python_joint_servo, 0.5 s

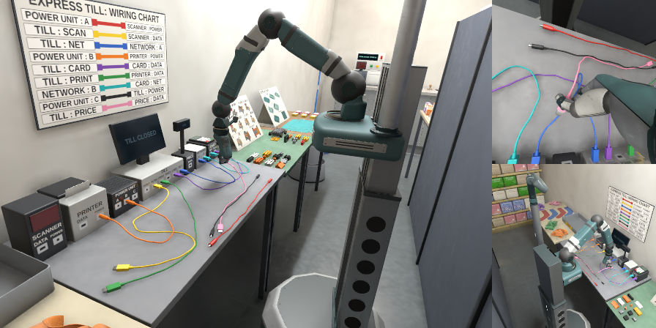R joints -1 50 107 24 -137, 534 -25 882, 45 -40 -80, -60 53 -60, 0, tips 50 49 114, 20 46 119, 5 37 70. Torso joints 752. Base. Camera 107 1126 1343, 24 -90 -36, -96 -28 5
arm.servo_j([-0.019, 0.867, 1.862, 0.412, -2.395])
arm.gripper.move(0.000)
arm.move_thumb(0.050, 0.049, 0.114)
arm.move_index(0.020, 0.046, 0.119)
arm.move_middle(0.005, 0.037, 0.070)
torso.move(0.752)
base.move(0.000, 0.000, 0.000)

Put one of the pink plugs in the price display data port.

arm.servo_j([0.033, 0.829, 1.965, 0.351, -2.105])
arm.move_thumb(0.048, 0.049, 0.115)
arm.move_index(0.020, 0.045, 0.119)
